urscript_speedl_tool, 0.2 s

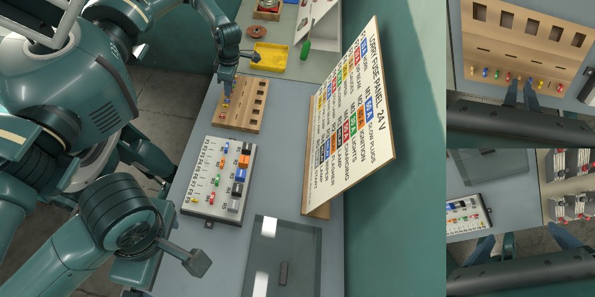R -110 475 109, 1 100 0, -21 0 -98, 110. L 8 666 706, 0 100 -1, -23 -1 -97, 14. Base. Camera 726, -1 82 57, 100 2 0

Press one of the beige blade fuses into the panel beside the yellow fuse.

speedl(in_tool([0.000, 0.000, 0.000, 0.00, 0.00, 0.00]), a=5) # right
rq_move(0) # right
speedl(in_tool([0.000, -0.014, 0.022, 0.01, -0.01, 0.00]), a=5) # left
rq_move(223) # left
set_base([0.000, 0.000, 0.00])
